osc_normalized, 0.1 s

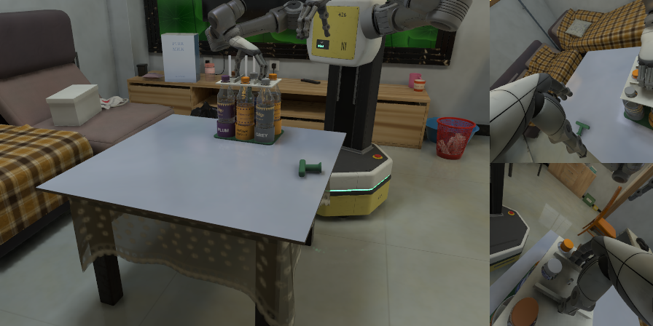R 594 -76 732, 2 1 -100, -38 93 1, 79, tips 11 2 134, 25 98 135, 7 98 135, -11 98 131. L 589 188 900, 1 0 -100, -98 20 -1, 99, tips 9 7 134, 24 -109 136, 7 -109 136, -11 -109 131. Base. Camera 1716 892 1022, -68 -61 -40, -66 75 0

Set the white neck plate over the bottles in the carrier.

[0.000, 0.000, 0.000, 0.000, 0.000, 0.000, -0.25, 0.000, -0.100, 0.012, 0.000, 0.050, 0.000, 0.002, 0.034, 0.005, -0.001, 0.013, -0.001, 0.024, 0.012, -0.030, 0.018, -0.001, 0.014, -1.00, -0.003, 0.023, -0.006, 0.000, -0.019, -0.006, 0.000, -0.024, 0.000, 0.000, -0.012, 0.000, 0.000, 0.000, 0.000]
